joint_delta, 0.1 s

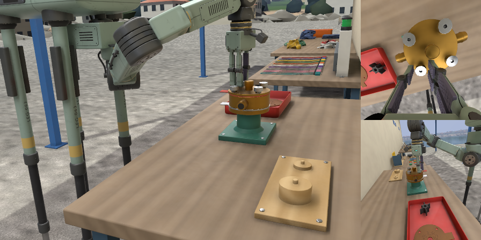R joints 53 108 -66 111 -64 104 84, 628 48 164, 0 0 -100, -33 -94 0, 34. Torso joints 581. Base. Camera 901 -967 350, -41 86 -29, 91 42 -5

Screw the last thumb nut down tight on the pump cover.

R496493503500496506198500 B500500500
